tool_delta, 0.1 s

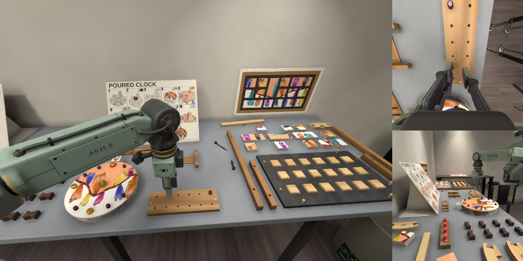R -82 420 315, -1 100 0, 5 0 -100, 20. Base. Camera 1363, 0 55 83, 100 0 0

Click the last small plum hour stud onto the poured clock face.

R556493500500501500500 B500500500
